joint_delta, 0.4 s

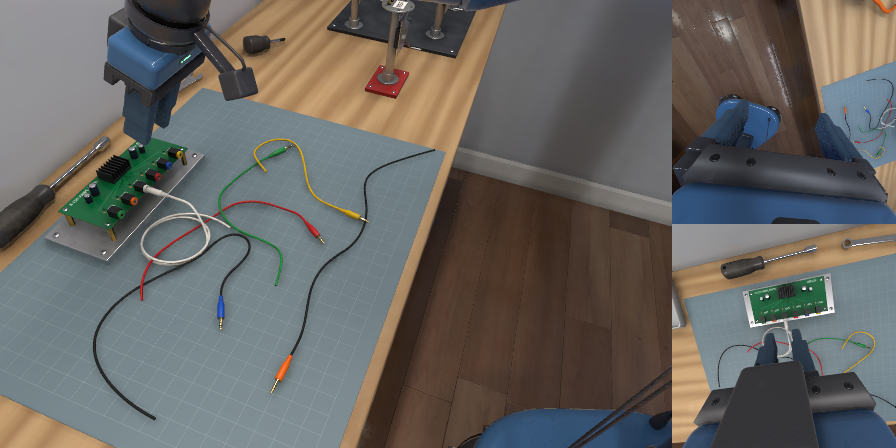R joints 37 32 59 -6 -68 15, 567 -606 155, 25 -30 -92, -77 -63 0, 24. L joints -29 23 94 1 -107 -139, 526 -38 260, 14 -9 -99, 19 -97 12, 94. Torso joints 844. Camera 625 -123 477, -37 -58 -73, -87 50 5

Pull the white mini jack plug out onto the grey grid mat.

R500499502500498500500 L500499502500498500500 T457
